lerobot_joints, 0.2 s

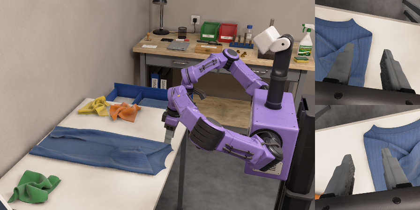R joints 121 43 76 113 -42 -103 101, 455 -122 356, 14 0 -99, 1 100 0, 44. L joints 128 37 69 111 -40 -96 95, 459 103 355, 14 0 -99, 1 100 0, 44. Torso joints 685. Base. Camera 189 1323 1159, 23 -86 -46, -96 -27 2
{"right_j1.pos": 121.3, "right_j2.pos": 42.6, "right_j3.pos": 76.2, "right_j4.pos": 113.3, "right_j5.pos": -41.5, "right_j6.pos": -103.3, "right_j7.pos": 101.0, "right_grip.pos": 47, "left_j1.pos": 127.8, "left_j2.pos": 37.0, "left_j3.pos": 68.6, "left_j4.pos": 110.7, "left_j5.pos": -39.6, "left_j6.pos": -95.7, "left_j7.pos": 95.5, "left_grip.pos": 47, "t1.pos": 685.0, "forward.pos": 0.0, "left.pos": 0.0, "turn_left.pos": 0.0}

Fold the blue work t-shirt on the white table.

{"right_j1.pos": 120.5, "right_j2.pos": 43.0, "right_j3.pos": 76.1, "right_j4.pos": 114.7, "right_j5.pos": -44.9, "right_j6.pos": -101.7, "right_j7.pos": 101.4, "right_grip.pos": 47, "left_j1.pos": 127.2, "left_j2.pos": 37.2, "left_j3.pos": 68.4, "left_j4.pos": 111.8, "left_j5.pos": -42.8, "left_j6.pos": -94.0, "left_j7.pos": 95.9, "left_grip.pos": 47, "t1.pos": 685.0, "forward.pos": -0.1, "left.pos": 0.0, "turn_left.pos": 0.0}
